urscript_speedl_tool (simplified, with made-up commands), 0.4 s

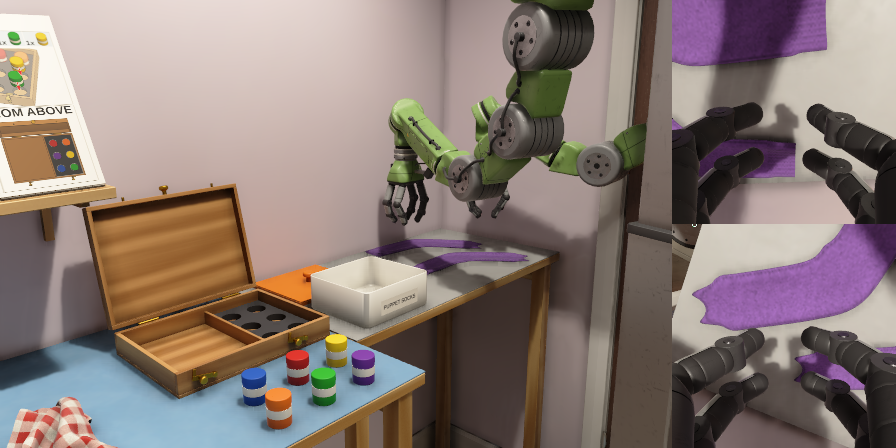R 386 352 1548, 0 100 0, -96 0 29, 25, tips 18 -21 146, 18 20 147, -18 20 147, -18 -20 146. L 170 352 1507, 0 100 0, -78 0 -63, 30, tips 18 23 147, 18 -23 147, -18 -23 147, -18 22 147. Base. Camera 473, -1 24 97, 100 3 0

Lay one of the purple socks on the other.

right: speedl(in_tool([-0.142, 0.102, 0.078, 0.00, 0.00, 0.00]), a=5)
right: rq_move(206)
right: set_thumb([0.000, 0.000, 0.000])
right: set_index([0.000, 0.000, 0.000])
right: set_middle([0.000, 0.000, 0.000])
right: set_ring([0.000, 0.000, 0.000])
left: speedl(in_tool([-0.173, 0.010, 0.080, 0.00, -0.06, 0.00]), a=5)
left: rq_move(195)
left: set_thumb([0.000, 0.000, 0.000])
left: set_index([0.000, 0.000, 0.000])
left: set_middle([0.000, 0.000, 0.000])
left: set_ring([0.000, 0.000, 0.000])
set_base([0.000, 0.000, 0.000])
